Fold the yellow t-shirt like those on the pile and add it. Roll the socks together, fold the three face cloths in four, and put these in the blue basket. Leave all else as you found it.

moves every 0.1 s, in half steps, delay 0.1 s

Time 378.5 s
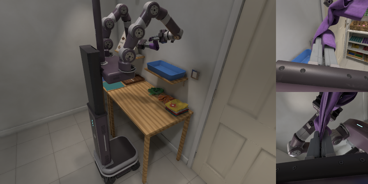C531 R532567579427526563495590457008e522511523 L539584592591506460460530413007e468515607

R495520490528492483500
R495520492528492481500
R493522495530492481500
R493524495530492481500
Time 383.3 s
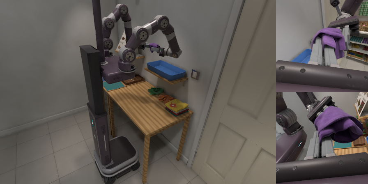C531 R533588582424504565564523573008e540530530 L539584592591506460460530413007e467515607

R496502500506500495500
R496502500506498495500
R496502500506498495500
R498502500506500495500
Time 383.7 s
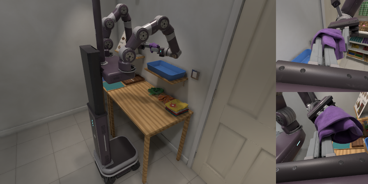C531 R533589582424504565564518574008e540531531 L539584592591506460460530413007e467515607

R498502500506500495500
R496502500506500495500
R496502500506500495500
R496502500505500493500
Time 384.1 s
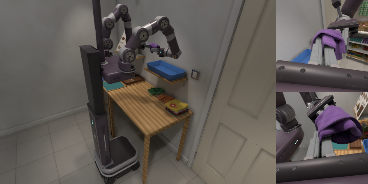C531 R533590583424504565565513575008e540532531 L539584592591506460460530413007e467515607

R496502498505500493500
R496502498506500495500
R498502500506500495500
R498502500506500495500
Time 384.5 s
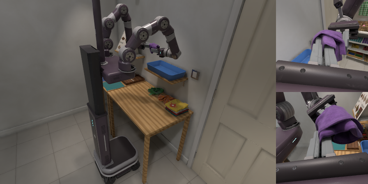C531 R533591583424504565565507576008e540532531 L539584592591506460460530413007e467515607

R496502500
R496500500504500498500
hold
hold
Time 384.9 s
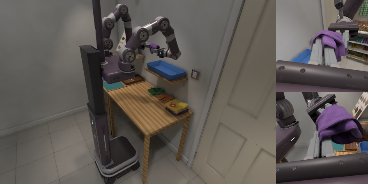C531 R533591583424504565565503576008e541533531 L539584592591506460460530413007e467515607

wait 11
R495500494500500500509
R493504489500498500523
R493514489
R495524490498500500505
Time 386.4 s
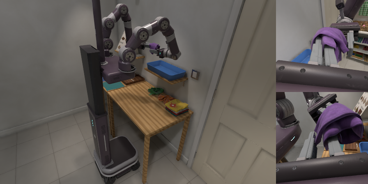C531 R532592582424503565565503576030e541533531 L539584592591506460460530413007e467515607

R497526492
R498522496496500502500
R498518498495500507500
R498514500493500507504
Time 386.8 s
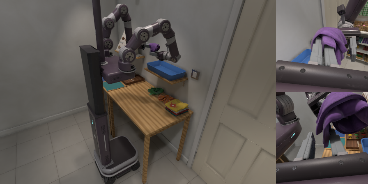C531 R532597580424504565565505576035e543536531 L539584592591506460460530413007e467515607

R498512500491500507500
R498510500491500507503
R500508500491502507500
R500508500490502505500
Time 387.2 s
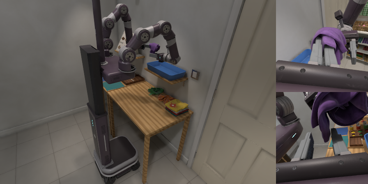C531 R532600580423503564564514576042e545539531 L539584592591506460460530413007e467515607

R498508500493500507500
R498508500493500507504
R500508500491500507500
R500506500491500507500
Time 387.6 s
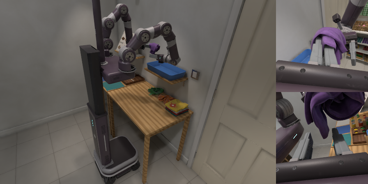C531 R533602581424503565564522574046e546540532 L539584592591506460460530413007e467515607

R498506498493500507500
R498506498493502507504
R498504498493502507500
R498504500491500507500
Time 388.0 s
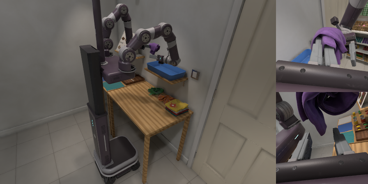C531 R533604580424503565562530572050e547542532 L539584592591506460460530413007e467515607

R498504500490500505500
R498504498492500505503
R500504498493500507500
R500502498493500507500
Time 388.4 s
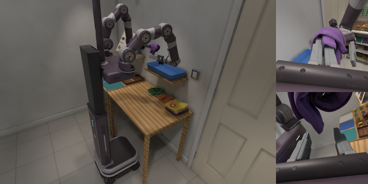C531 R533605580424504565561538570053e547543532 L539584592591506460460530413007e467515607

R498502498492500505500
hold
R498500498498500502500
R498498500
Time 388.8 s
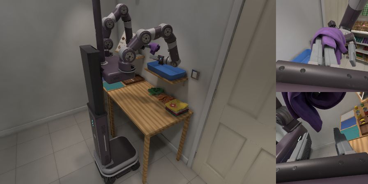C531 R534606580424504564559543568053e548543532 L539584592591506460460530413007e467515607

hold
hold
hold
R498498496496500502503
R501496494492500505506
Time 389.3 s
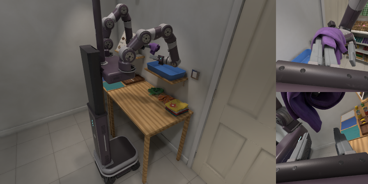C531 R534606580424503564559544568053e548544532 L539584592591506460460530413007e467515607

R507496491487502511500
R509494489481502516503
R509492487479500516500
R509492489479500516503
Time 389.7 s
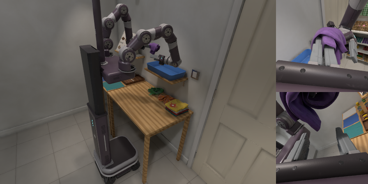C531 R535606579424504565556555562062e548543531 L539584592591506460460530413007e467515607

R509492491480500518500
R509490491480500518503
R507490491479500516500
R505490493479500516500
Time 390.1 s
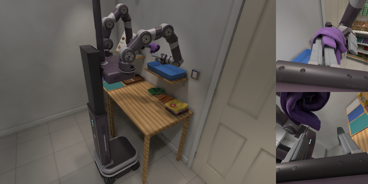C531 R538604576423504564547571553068e549543529 L539584592591506460460530413007e467515607

R506488495479500516500
R506488495479500516505
R506488495479500516500
R506486495479500516500
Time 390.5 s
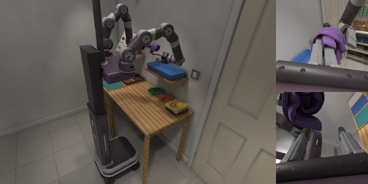C531 R540602575423504563537584540073e549542528 L539584592591506460460530413007e467515607

R504484496479500516500
R504484496479500516505
R504484496479500516500
R504484496479500516500
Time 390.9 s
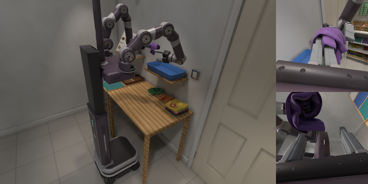C531 R542599574422504563526593526078e549540527 L539584592591506460460530413007e467515607

R504482496479500516500
R504482498481500516504
R502482500482500518500
R502482500480500518500
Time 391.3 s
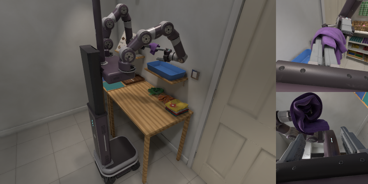C531 R543596574422504562514598511082e548539527 L539584592591506460460530413007e467515607

R500484500479500516500
R498484500479500516504
R498482500479500516500
R498482500479500516500
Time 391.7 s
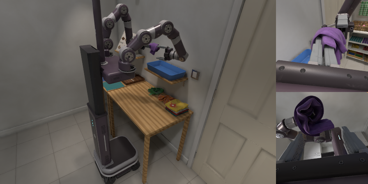C531 R544592574421504561501600495086e547537526 L539584592591506460460530413007e467515607

R498482500479500516500
R496482502479500516503
R496480502479500516500
R496480502479500514500
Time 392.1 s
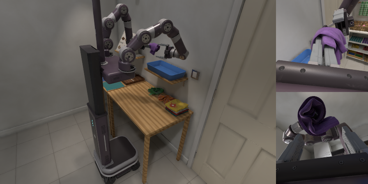C531 R544589574421503561488597479089e546535526 L539584592591506460460530413007e467515607

R496480502479500514500
R494482505478500516503
R494482505478500516500
R494482505479500516500
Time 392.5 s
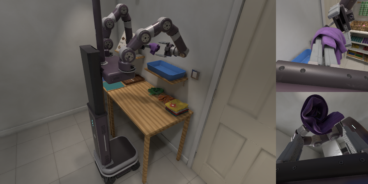C531 R544585575420504560477590463092e544533527 L539584592591506460460530413007e467515607

R493482507479500516500
R489484509479500516500
R472484519479500516500
R459488534481502514500
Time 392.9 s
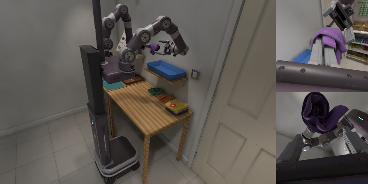C531 R543581576420504560466579449092e543531527 L539584592591506460460530413007e467515607

R471504549487502509500
R494522557494500505500
R507526546
R509522527
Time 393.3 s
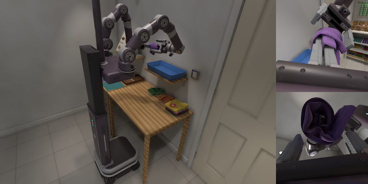C531 R538582586420504559460571442092e541531533 L538584592591506460460530413007e467515607

R503512512
hold
hold
hold
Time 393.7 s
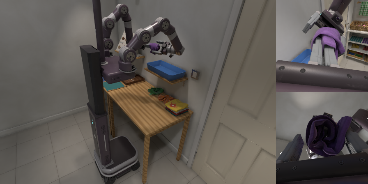C531 R539586590420503559460571442092e542534536 L539584592591506460460529413007e467515607

hold
R500500500500500500483
hold
hold
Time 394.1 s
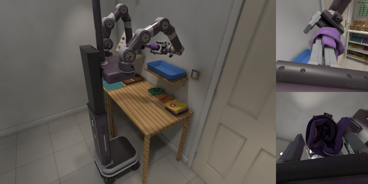C531 R539585590420504560460571442075e542534536 L539584592591506460460530413007e467515607

R496498498500500500483
hold
R498498498500500500490
R498498500500500500490
